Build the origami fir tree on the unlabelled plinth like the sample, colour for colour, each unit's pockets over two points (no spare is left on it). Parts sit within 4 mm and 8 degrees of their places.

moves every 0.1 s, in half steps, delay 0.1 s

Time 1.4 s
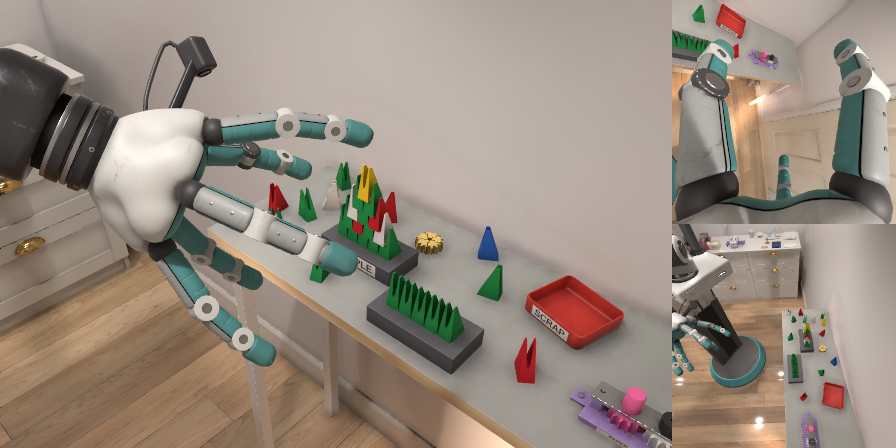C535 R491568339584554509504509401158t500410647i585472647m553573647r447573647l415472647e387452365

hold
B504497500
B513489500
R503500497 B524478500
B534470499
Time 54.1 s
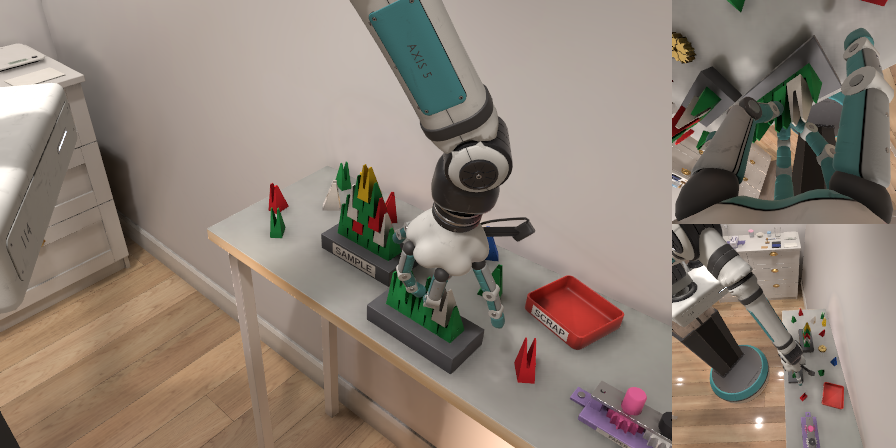C535 R531639404491597521425508434014t500485647i594470643m509512647r491512647l406469643e478496376

Rt500508496m501496499r500494498
hold
Rt500506497m501497499r500495498
Rt500502499m500499499r500498499
Rt500499500m500500499r500500499
Rm501500500r500501500
Rt500499500m501501500r500501500
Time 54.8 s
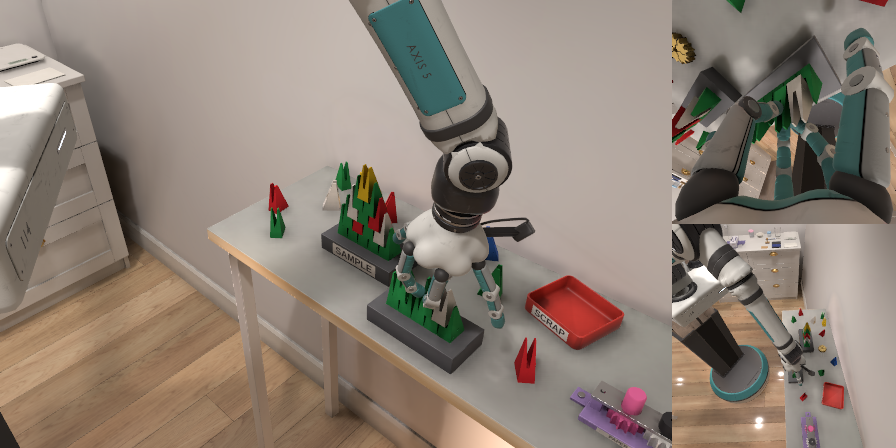C535 R531639404491597521425508434016t500484647i594470643m509513646r490513647l406469643e478496376

Rt500499500r499501500
Rt500497500m503502500r498502500
Rt500493499i506498496m505505500r496505499l494498496
Rt500492499i512496492m506506500l488496492
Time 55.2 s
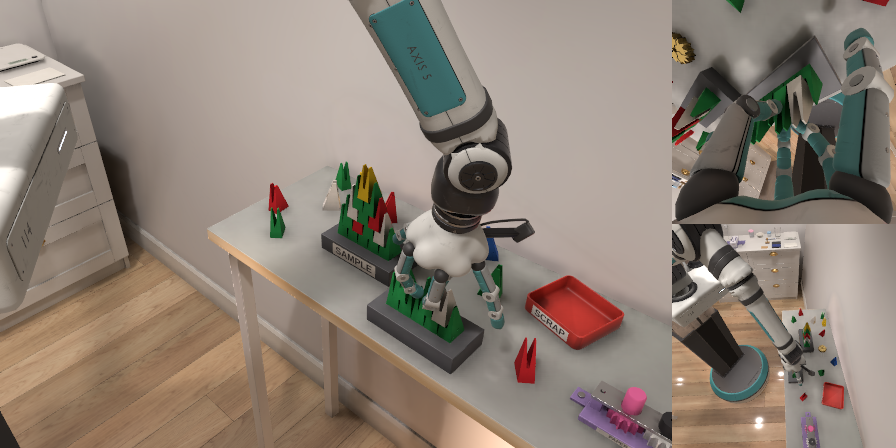C535 R531640404491597521425508434020t500482647i594470643m510514647r489514647l406469643e478497376

Rt500496500i512496491m503504500l487496491
Ri512496491l488496491
Rt500501500i508497493m499500500l492497493
R499496497t500501500i506498495l494498495
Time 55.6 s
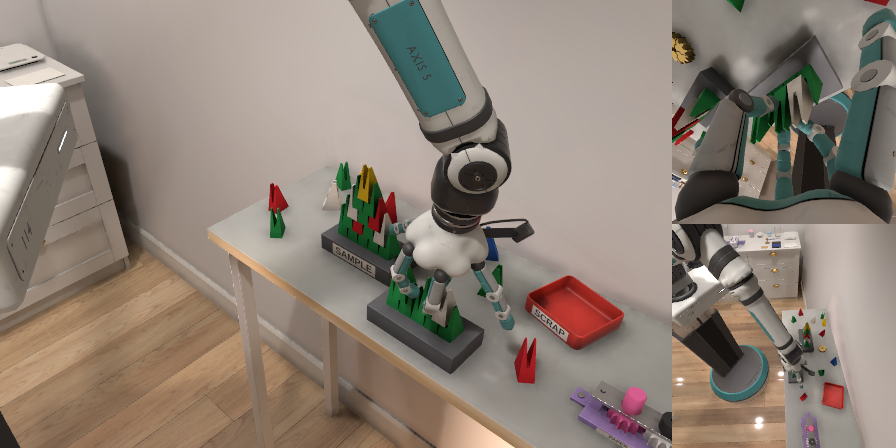C535 R531640404491597521425508434031t500476647i608465633m514519647r486519646l392465634e478497376

R499488497
R499476497i504499497
R499466497
R496460500500498500500i502499498
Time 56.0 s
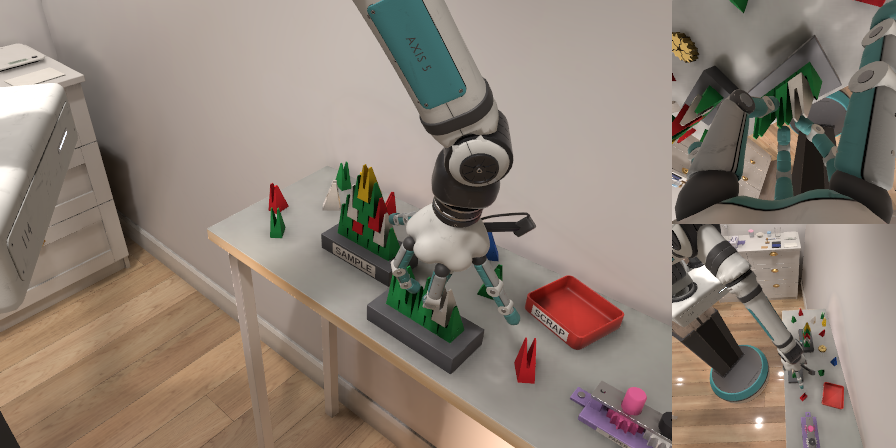C535 R531637404491597521425508434030t500477647i611464631m513519647r486519646l387463629e477495376

R486460514500486496500
R478460528498470488500
R466460542499452482500
R454460555499438476500
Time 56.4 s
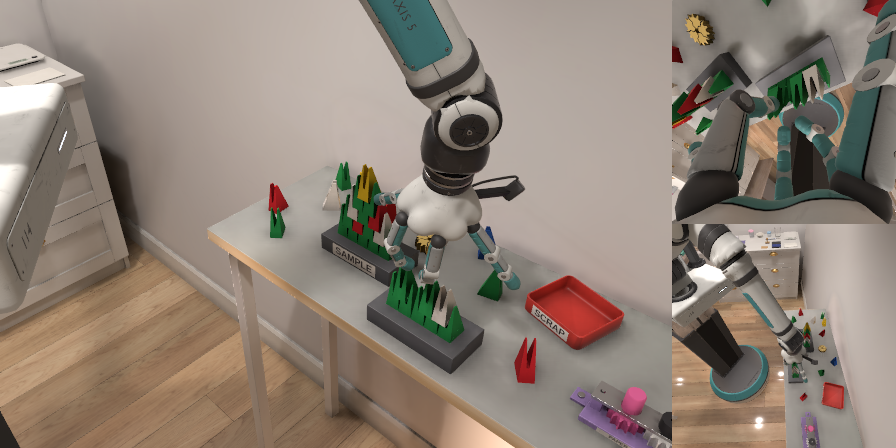C535 R528628409494598519438511422030t500477647i613463629m513519647r486519646l388463629e472488377

R448464559498430473500
R445468562498428473500
R444472566498426473500
R440476569496426473500
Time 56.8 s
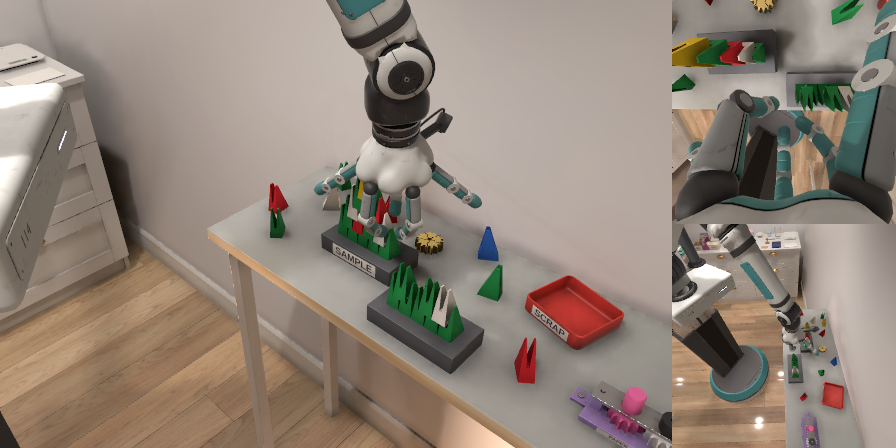C535 R516621423504598517490517402030t500477647i613463629m513519647r486519646l388463629e461478384

R436480574495426474500
R432484578494426476500
R430490580492426477500
R430494580489426478500
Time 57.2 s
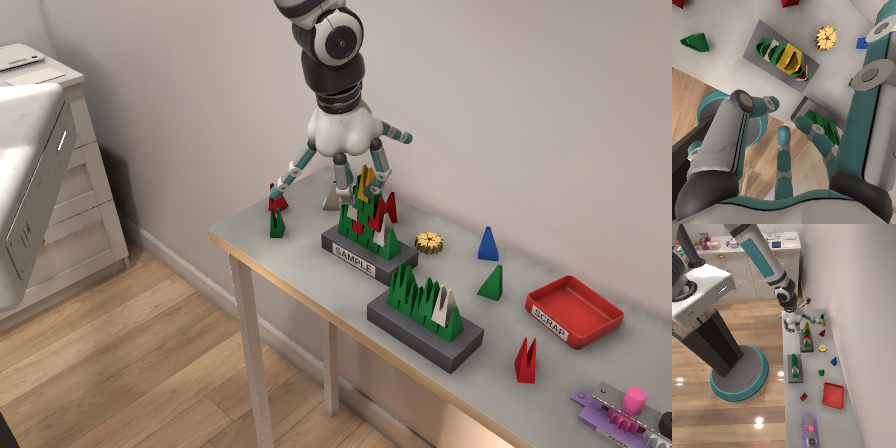C535 R502617440514597517548509413030t500477647i613463629m513519647r486519646l388463629e449472392

R431498580487426480500
R433504581484426481500
R437510578481426484500
R440514575478426485500
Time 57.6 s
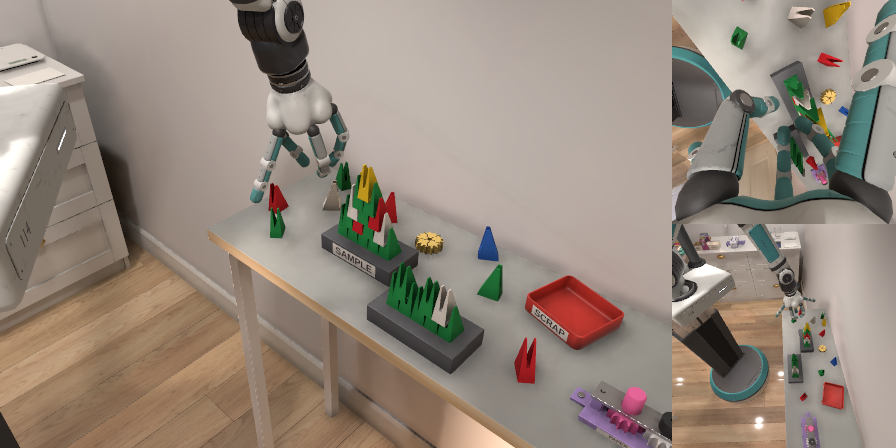C535 R487618459520597516588489454030t500477647i613463629m513519647r486519646l388463629e440472402

R443516572477426487500
R448520570474428490500
R455524564471428491500
R459526559470428490500
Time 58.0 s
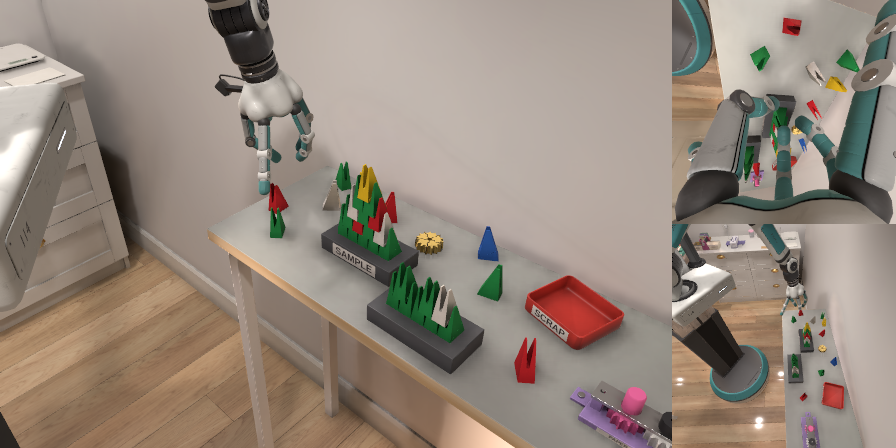C535 R476622475522597508596477512030t500477647i613463629m513519647r486519646l388463629e434478414

R465532555469430492500
R470538553470432494500
R477548547471440497500
R482556540477452499500
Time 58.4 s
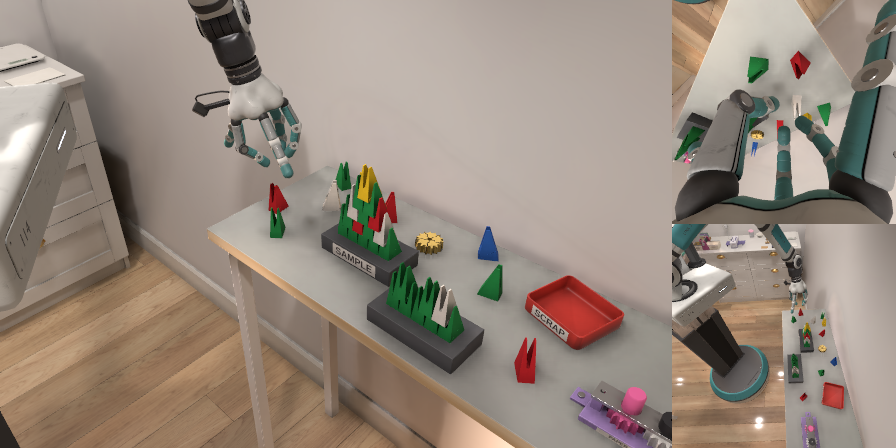C535 R469630487526597498574482565030t500477647i613463629m513519647r486519646l388463629e429490426

R490552526486470499500
R496542511494486498500
R497528503
R497518501502500501500
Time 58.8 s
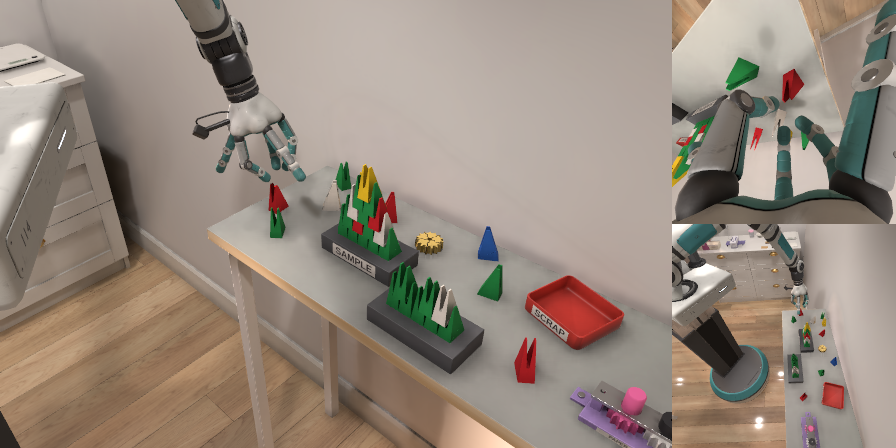C535 R467642492528596493559489580030t500477647i613463629m513519647r486519646l388463629e428503434

R498510499
R499506497
R499502497
hold
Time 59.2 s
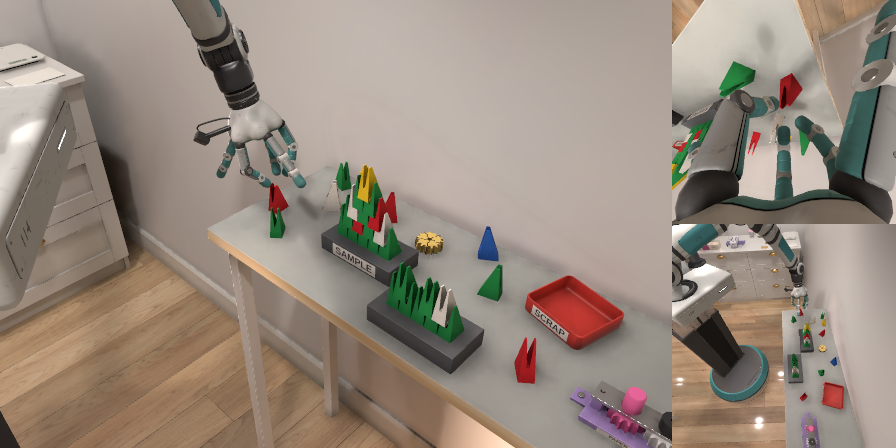C535 R467644493528596493560488580030t500477647i613463629m513519647r486519646l388463629e429505435

hold
R499508497
R499520497
R498528499500502500500
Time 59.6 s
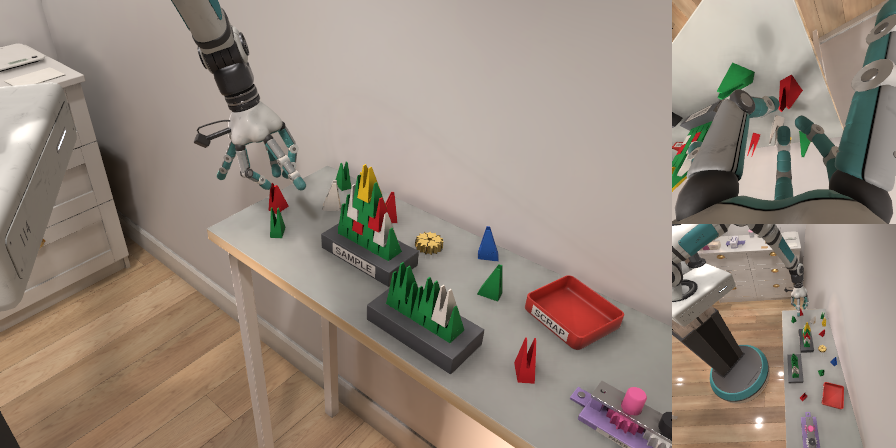C535 R467646493528596493560488579030t500477647i613463629m513519647r486519646l388463629e429506435

R498528499
R499522497
R499514497
R498508499
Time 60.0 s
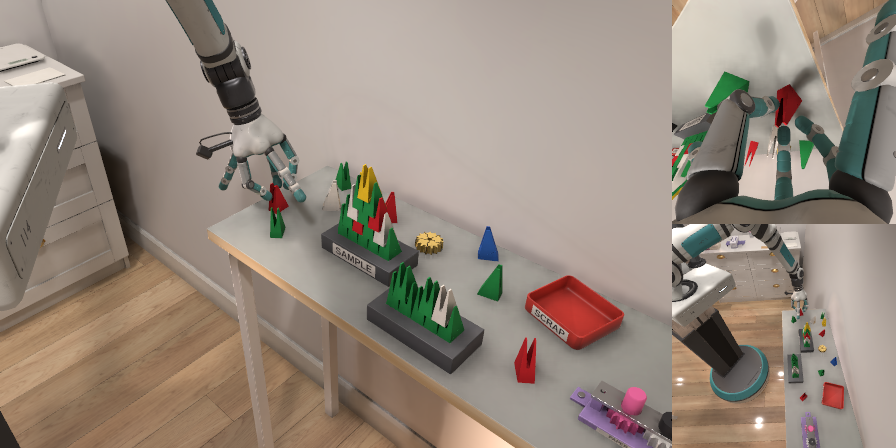C535 R467652493527596493560489579030t500477647i613463629m513519647r486519646l388463629e429511437

hold
hold
R499498497
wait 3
R499498497t500504500m498497500r502498500
R499500497t500505500m497496500r503497500
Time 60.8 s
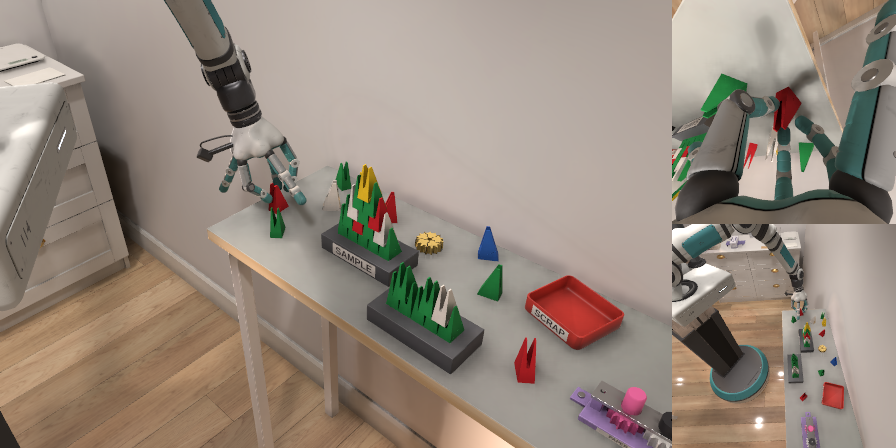C535 R467653493527596493560488579030t500477647i613463629m513519647r486519646l388463629e430512437

Rt500505500r503497500
Rt500505500m497496500r503496500
Rt500505500m497496500r502496500
Rt500505500m497496500r502496500
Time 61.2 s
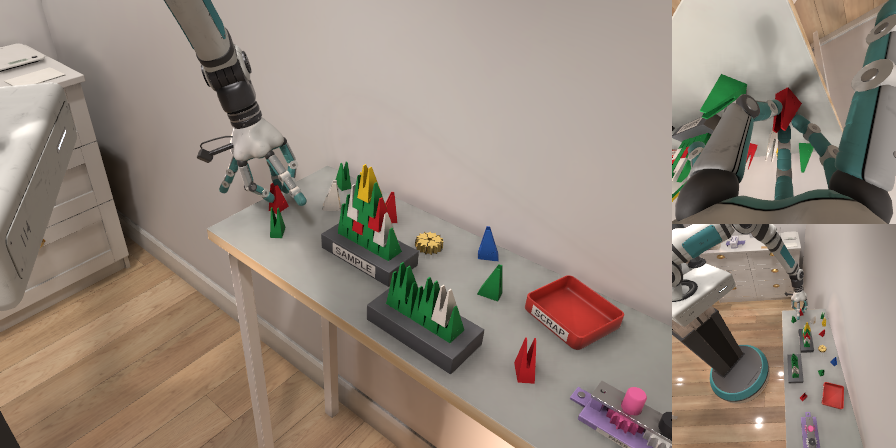C535 R467653493527596493560488579020t500483647i613463629m510515647r489515647l388463629e430513437

Rt500500499m500499499r503496500
R499496497t500502499m499498499r500499500
R499488497t500506497i499500501m498495497r502498498
R500478496t500509496i496502504m497494497r502497497l504501504
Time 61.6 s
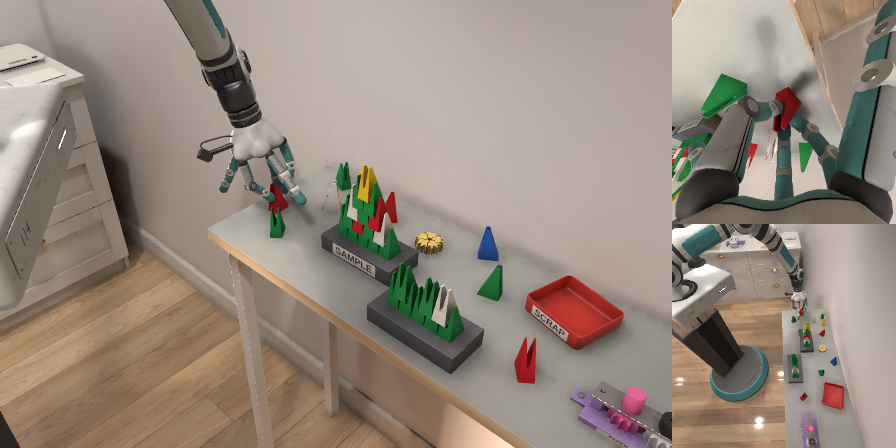C535 R467653493527596493560488579017t500484647i613463629m509514647r491513647l388463629e430512437

R504466491i493502506l507502506
R512456481503500499500i493503506r502496498l507503506
R523444464506502500500t500506497i494502505r501496498l506502505
R532436446508502501500i494502505l506502505
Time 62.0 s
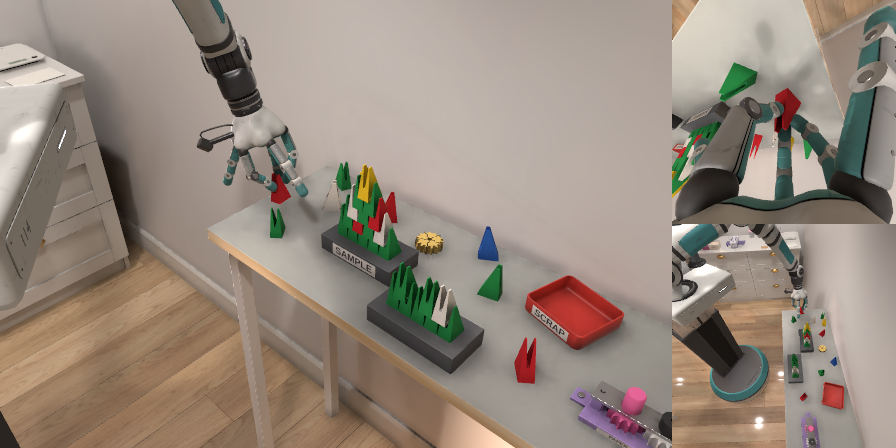C535 R469645490528596495560487579015t500486647i606466635m509513647r491513646l394465635e430506435

R538434431511502500500i494502504l506502505
R541440419512502498500i496501503l504501503
R542448411509502499500i499500501l501500500
R542458407507502499500i498501501l499500499
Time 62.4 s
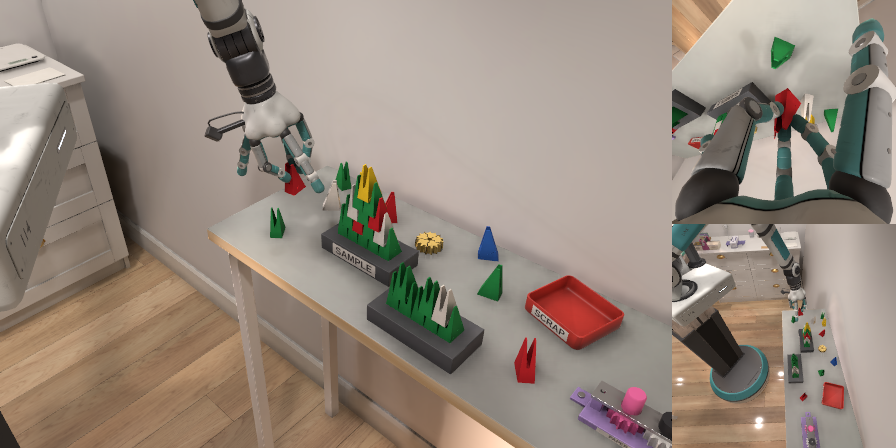C535 R478632475528596502561480576015t500486647i601467639m509513647r491513646l399467639e434489423

R544464406i499500500l499500500
R546468406501502498500i501500499l503501502
R550470408499504497500l503501502
R552472407496504499500l500500499
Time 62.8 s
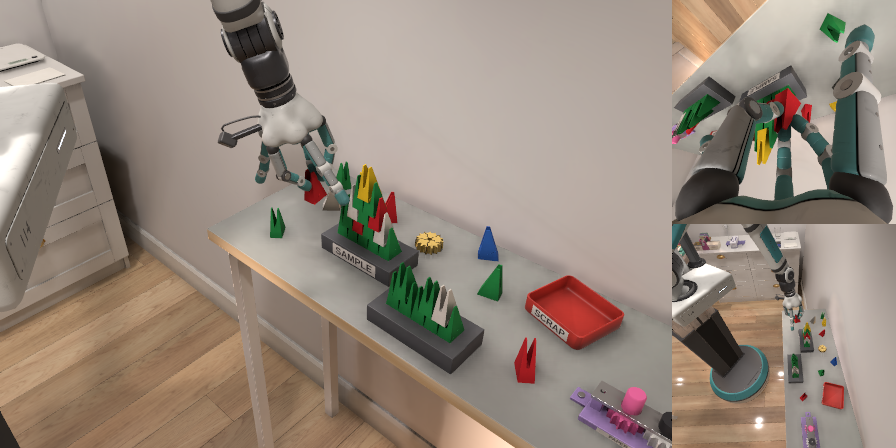C535 R488624454529596505562478575015t500486647i597469642m509513647r491513646l400468640e439478410

R556472408494504500500
R559472412494504500500
R564474416494504500500
R566476416492504499500
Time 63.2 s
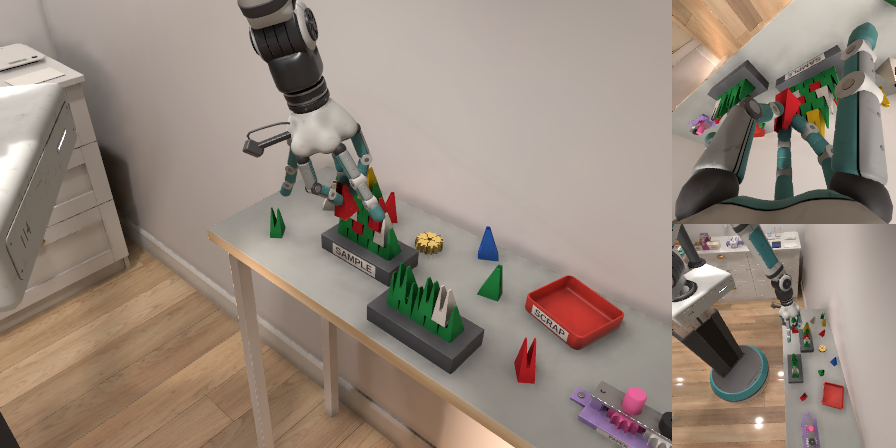C535 R502618434529596500564480574015t500486647i598468641m509513647r491513646l403468642e444472398

R569478420491502501500
R570482422493502501500
R569494429493502501500
R561506438493502501500
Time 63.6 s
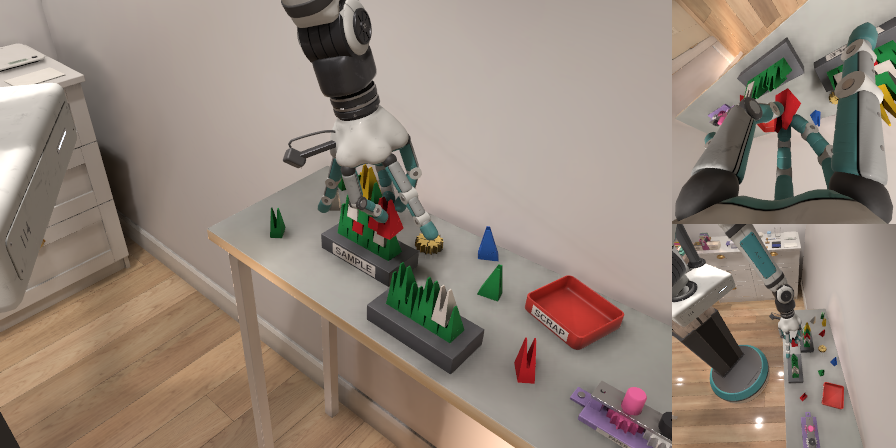C535 R518615417528596495566485574015t500486647i598468641m509513647r491513646l403468642e450471389

R544518459494502500500
R525526475
R512524487498500499500
R504516495
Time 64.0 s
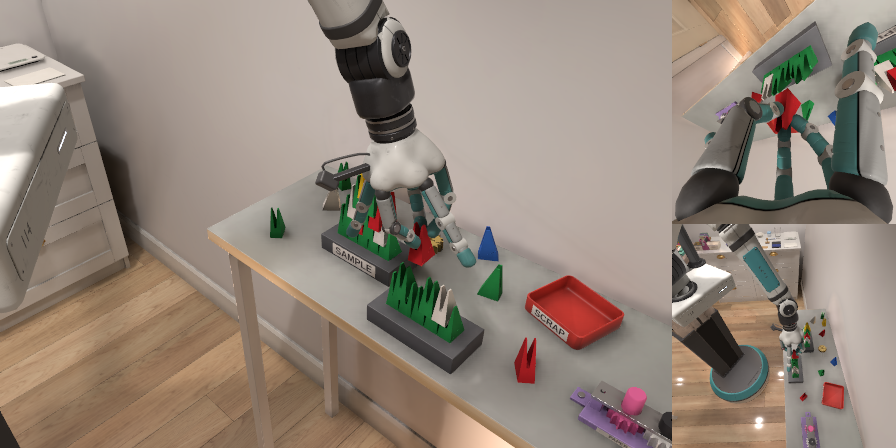C535 R526620409527596491566488574015t500486647i598468641m509513647r491513646l403468642e457476386

R499512497
R499508497
hold
hold
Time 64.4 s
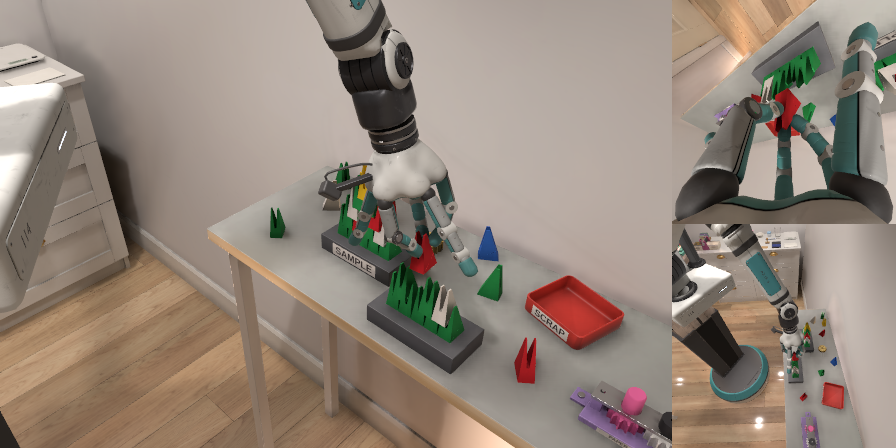C535 R527622409527596491566489574015t500486647i598468641m509513647r491513646l403468642e459478387

hold
R498510499502504501500
R499522497503508503500
R499530497504508506500
R501532498505508504500
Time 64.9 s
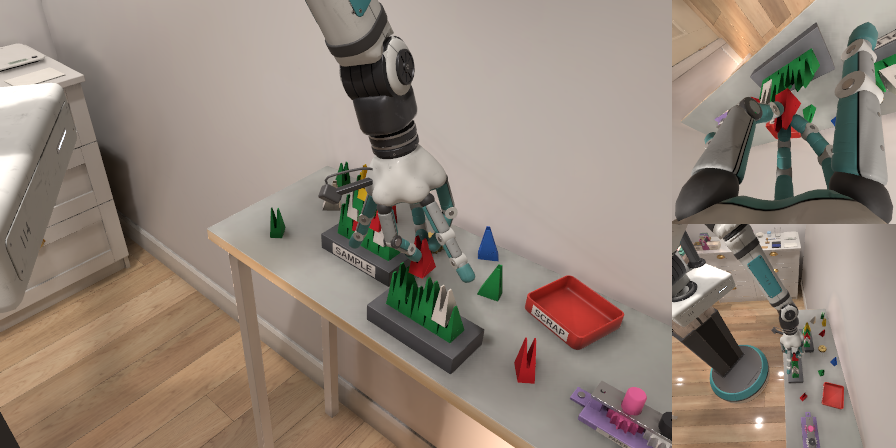C535 R527625409526596491569489572015t500486647i598468641m509513647r491513646l403468642e461480388

R499532497
R499532497
R497530497
R497528497500500500500
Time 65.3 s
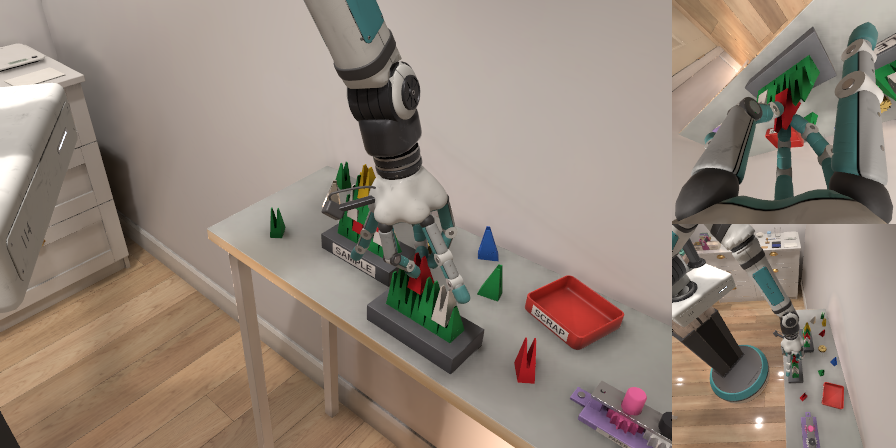C535 R527633409523597492571489569015t500486647i598468641m509513647r491513646l403468642e465485389

R499524497
R499522497r500495498
R498514499
R498508499
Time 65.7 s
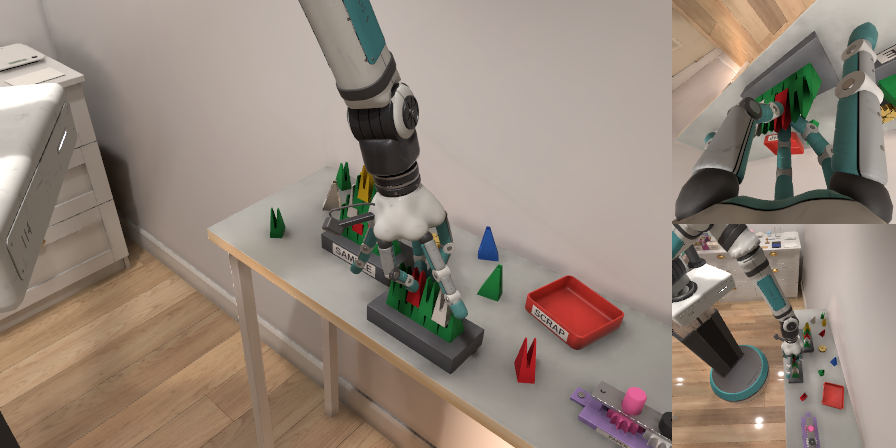C535 R527639409523597492572489569015t500486647i598468641m509513647r491513646l403468642e468489391

R499506497
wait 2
Rt500505498i503499498m499496499r501497499l496499497
Rt500502499i501500499m500499499r500499499l499500499
Rt500499500i501500500m501500500r499500500l499500500
Rm501501500r499500500
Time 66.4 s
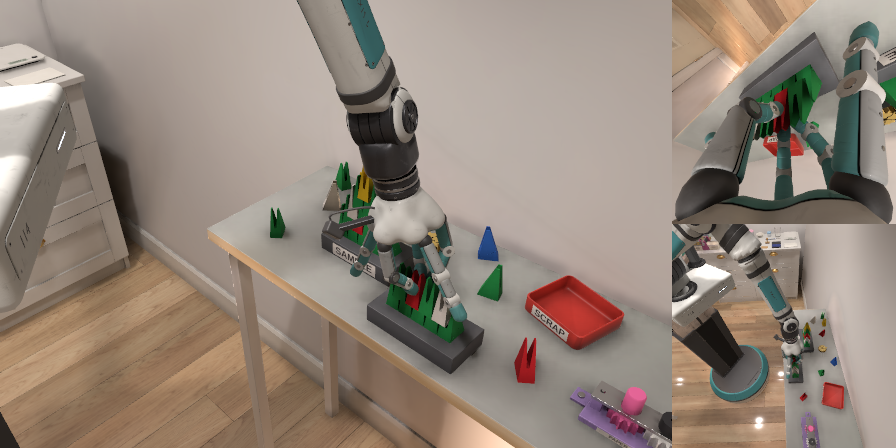C535 R527640409523597492571489569015t500485647i599468641m508514647r491513646l404469642e468490391

Rt500499500r499501500
Rt500499500m501501500
Rt500497500m502502500r498503500l498499498
Rt500493499i506498496m505505500r496506500l494498496
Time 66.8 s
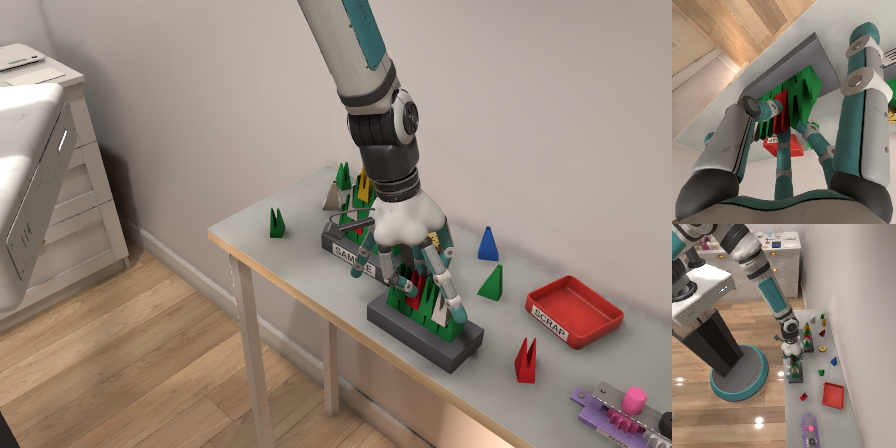C535 R527640409523597492571489569019t500483647i599468641m509515647r490514646l403469642e468490391

Rt500493499i510497493m506505500r496506500l490496492
Rt500496500i509497493m503502500r498503501l489496492
R499494497i506498495r500500501l491497492
R499486497t500501500i504498497
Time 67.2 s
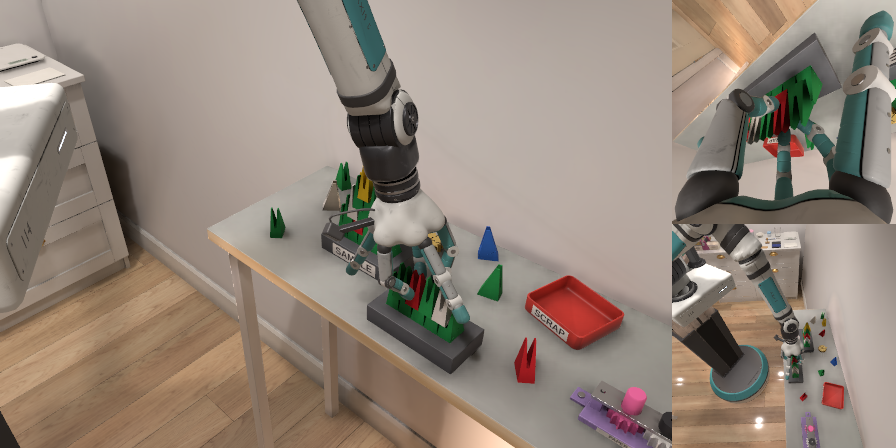C535 R527640409523597492571489569032t500476646i606466635m514519647r486519646l396466636e468490391

R498478499i504498497l493498494
R496468499i504498496l494498494
R500462496i504499496l496499496
R509464488497494501500l497499497
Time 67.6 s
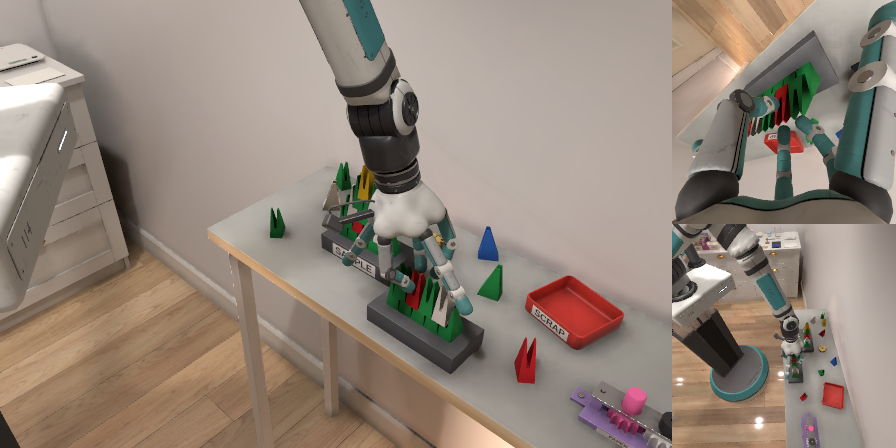C535 R527636409523597492571489569030t500477647i610464632m514519647r487518647l390464632e466487390

R520470478495484502500i504499496
R538472464491468501500i502499498l498499498
R557474454487452501500l497499497
R574488450484440502500i503499497
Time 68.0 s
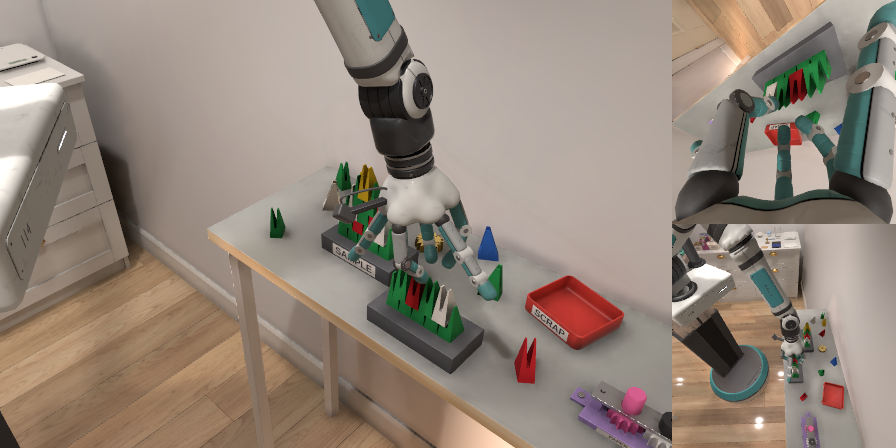C535 R532629405524597491561492579030t500477647i610464632m514519647r487518647l389464631e465484386

R583506454481436503500
R587522459481446503500
R585532465483462504500i504499496
R570542470488480504500
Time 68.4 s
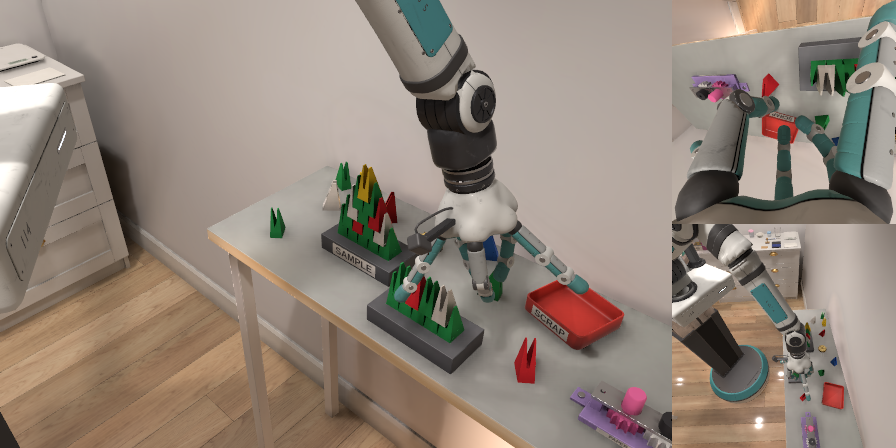C535 R550630395525596489522505597030t500477647i610464632m514519647r487518647l389464631e473491381

R552544473493494501500
R529540481
R512532487
R502522494
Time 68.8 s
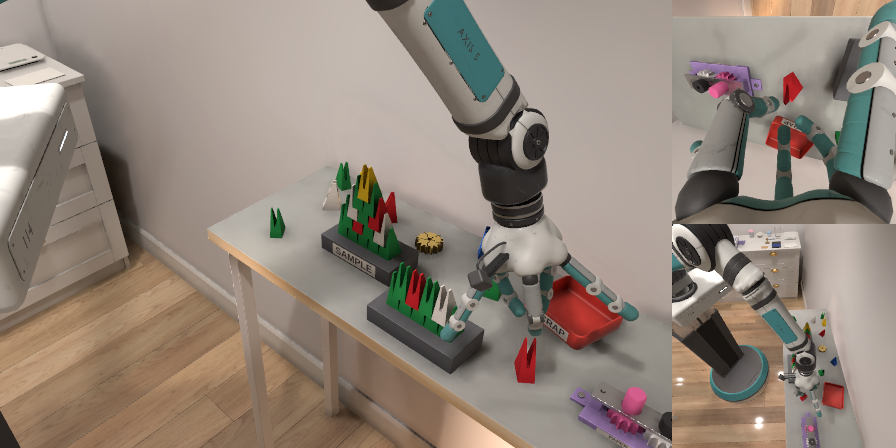C535 R563640389524596486513512598030t500477647i610464632m514519647r487518647l389464631e481504379

R501514498
R498510499
R499506497
R499502497
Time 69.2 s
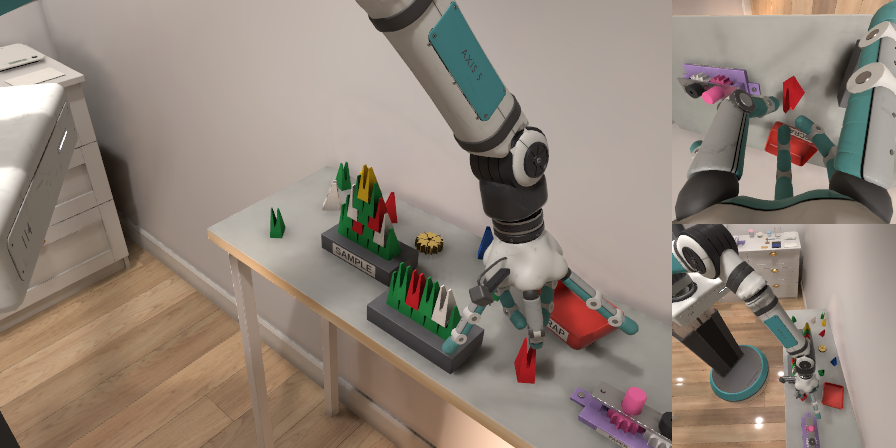C535 R563644389524596485513512598030t500477647i610464632m514519647r487518647l389464631e482508379

hold
hold
R498510499
R498520499
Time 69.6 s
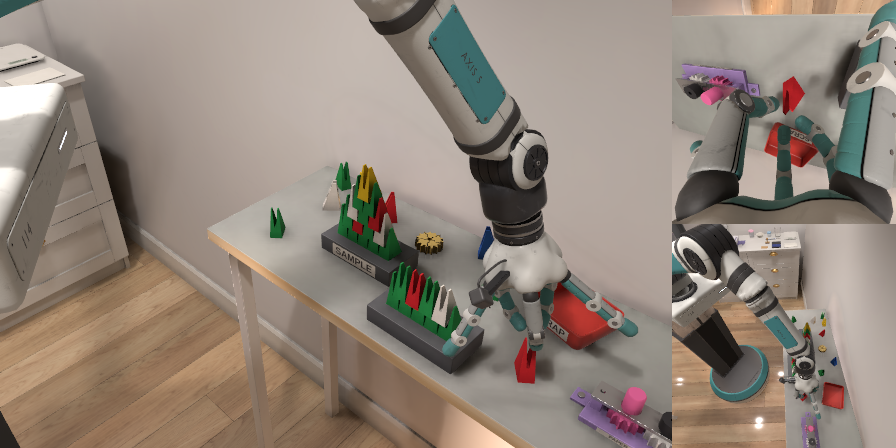C535 R563645389524596485513512598030t500477647i610464632m514519647r487518647l389464631e483508379

R499528497500502500500
R499528497
R499522497
R498514499
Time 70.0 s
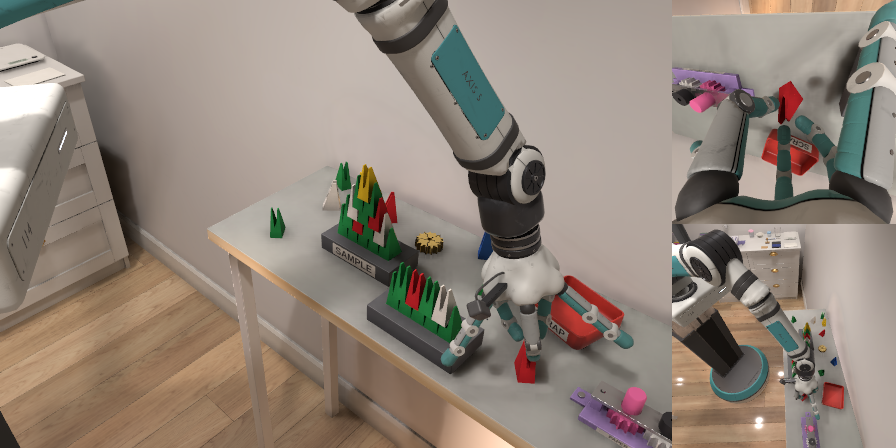C535 R563651389524596485514512598030t500477647i610464632m514519647r487518647l389464631e484513380

R498508499
R497504497
hold
hold
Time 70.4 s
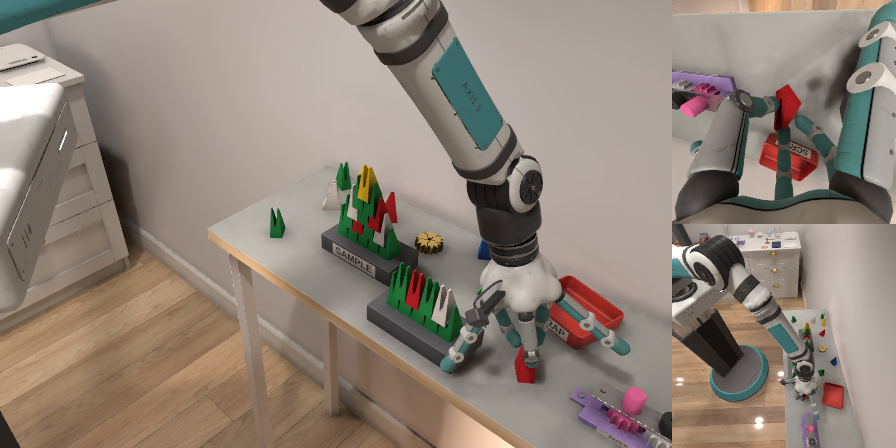C535 R563653389524596485514512598030t500477647i610464632m514519647r487518647l389464631e485515380

hold
R498500499t500503500i503499497m498497500r502497500
Rt500505500m497496500r503495500
Rm497496500r503495500
R499498497t500505500m497496500r504495500
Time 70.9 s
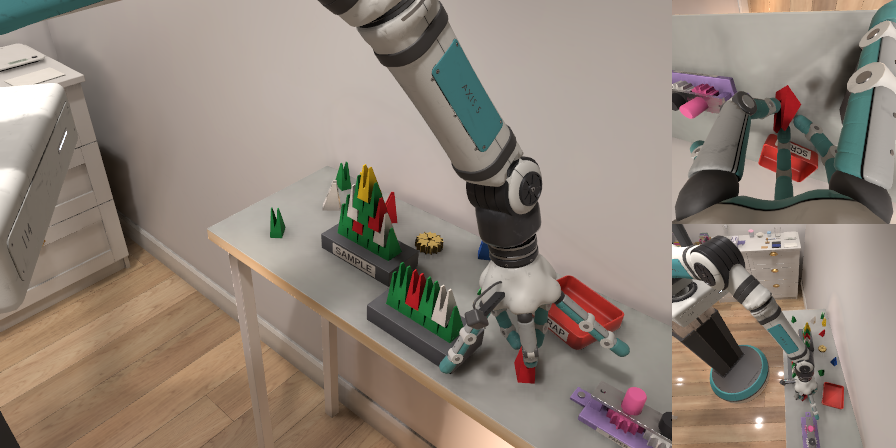C535 R563653389524596485514512598024t500480647i611464631m512516647r488516647l389464631e485515380

Rt500505500i502499498m497496500r504495500
Rt500505500m497496500r504495500
Rt500500499r501499499
Rt500504498m498497498r503496497l499500499
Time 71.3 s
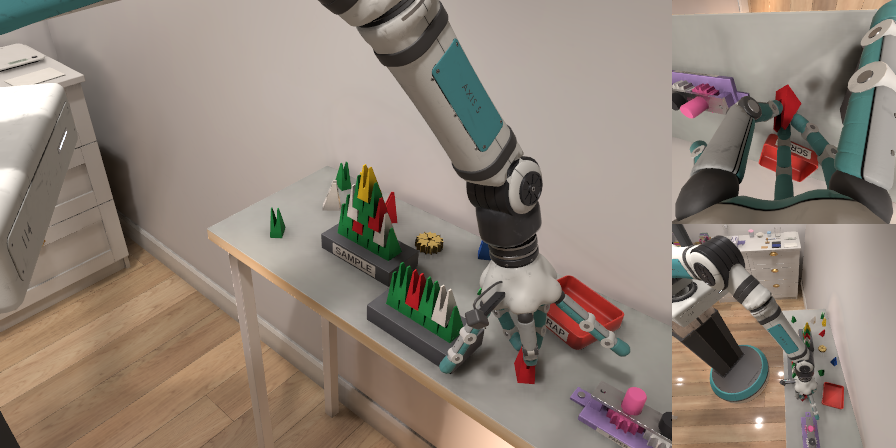C535 R563653389524596485514512598016t500484648i611464631m509513648r491512648l389464631e485515380

R499490497t500506496i498501502m498496497r504494496l502501502
R499474497i495502504r503495497l505502504
R494454493502504501500t500507497i494502505r502495497l506502505
R492438488507512503500i494502505r502495497l505502504
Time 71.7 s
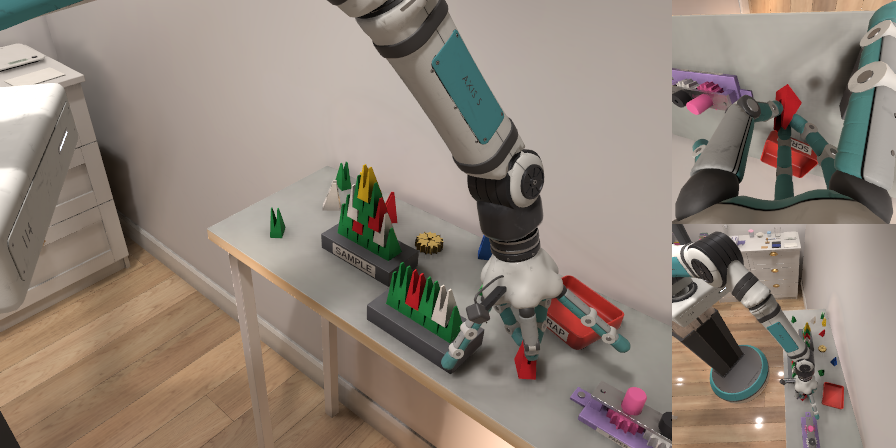C535 R563650389524596485515511598014t500484646i608465634m508512646r492512647l393465634e484513380

R490424483517532505500i494502505l506502505
R488420480526552506500i494502504r501494498l506502504
R491426479529564507500i497501502l504501503
R494438483530572510500
